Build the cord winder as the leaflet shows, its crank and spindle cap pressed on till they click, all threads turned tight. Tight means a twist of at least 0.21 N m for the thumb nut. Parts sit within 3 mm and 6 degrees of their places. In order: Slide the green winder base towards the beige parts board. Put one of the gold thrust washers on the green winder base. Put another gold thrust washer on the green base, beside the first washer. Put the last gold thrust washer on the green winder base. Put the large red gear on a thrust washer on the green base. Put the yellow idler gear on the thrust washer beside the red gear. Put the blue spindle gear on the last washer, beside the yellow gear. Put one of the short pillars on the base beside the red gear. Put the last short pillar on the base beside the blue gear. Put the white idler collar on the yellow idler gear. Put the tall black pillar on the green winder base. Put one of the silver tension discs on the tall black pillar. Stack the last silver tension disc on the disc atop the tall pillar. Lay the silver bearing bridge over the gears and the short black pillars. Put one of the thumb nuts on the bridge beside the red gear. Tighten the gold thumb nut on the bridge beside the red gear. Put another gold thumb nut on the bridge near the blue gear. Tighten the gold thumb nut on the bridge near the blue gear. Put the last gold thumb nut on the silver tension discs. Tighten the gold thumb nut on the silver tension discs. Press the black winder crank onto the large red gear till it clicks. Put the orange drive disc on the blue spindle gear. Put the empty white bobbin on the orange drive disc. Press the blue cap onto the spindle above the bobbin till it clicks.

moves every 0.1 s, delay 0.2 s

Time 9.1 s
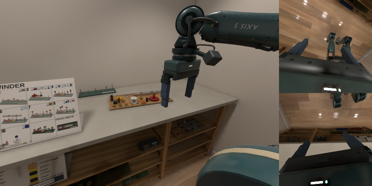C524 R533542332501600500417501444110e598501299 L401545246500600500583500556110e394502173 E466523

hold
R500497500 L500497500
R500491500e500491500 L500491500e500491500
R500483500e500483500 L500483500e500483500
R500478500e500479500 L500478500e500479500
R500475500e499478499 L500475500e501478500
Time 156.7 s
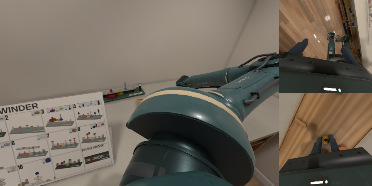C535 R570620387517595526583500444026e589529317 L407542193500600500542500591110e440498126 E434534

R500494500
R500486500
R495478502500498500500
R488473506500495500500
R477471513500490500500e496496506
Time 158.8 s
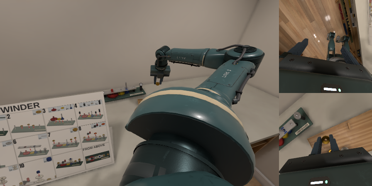C535 R534588408502595531600500494026e579528333 L407542193500600500542500591110e440498126 E434534

B480488562
B478487566
B479488566
B481489561
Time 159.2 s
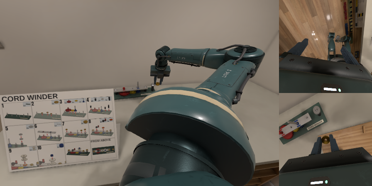C534 R534588408502595531600500494026e579528333 L407542193500600501542499591110e440499126 E434534

B483490553
B487493539
B492496524
hold
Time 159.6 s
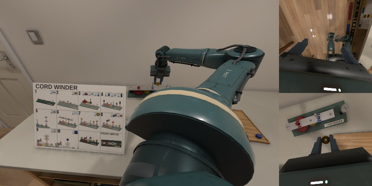C535 R534588408502595531600500494026e578528333 L407542193500600501542499591110e439499126 E434534

hold
hold
hold
hold
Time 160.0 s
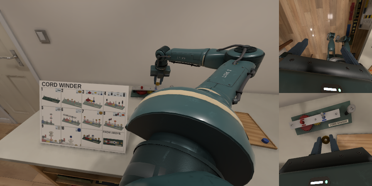C535 R534588408502595531600500494026e579528333 L407542193500600500542500591110e440499126 E434534

R488503507500495500500
R474507515500488500500
R459512524500482500500
R450514529500479500500
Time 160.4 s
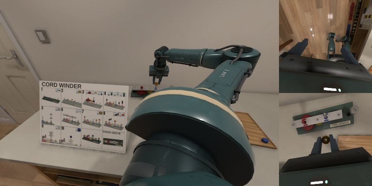C534 R529589412499595531600500503026e575529338 L407542193500600500542500591110e440498126 E434534

R446515531500477500500
R446516531501476501500
R450516528501478501500
R459515524501481500500
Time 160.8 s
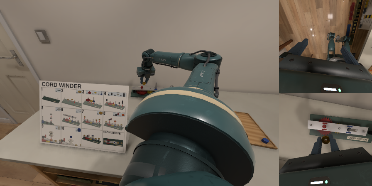C535 R503597427487595528591500541026e558538352 L407542193500600500542500591110e440498126 E434534

R473513516501488500500
R486512508501494500500
R495509503
R499506501
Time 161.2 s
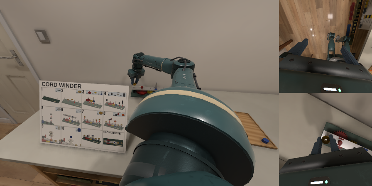C535 R493602433484595526584499555026e545545358 L407542193500600500542500591110e440498126 E434534

R501503500
hold
hold
R500500500
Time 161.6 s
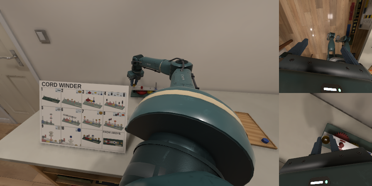C535 R493604433484595526584499555026e545545359 L407542193500600500542500591110e440498126 E434534

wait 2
R499501501
R499503502
R500504502
R500504501
R499503500
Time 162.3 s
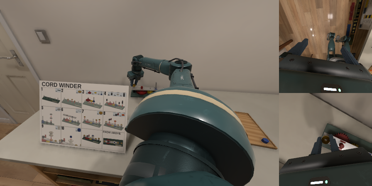C535 R493605434484595526584499555026e544546359 L407542193500600500542500591110e440498126 E434534

R499504499
R500505499
R500506500
hold
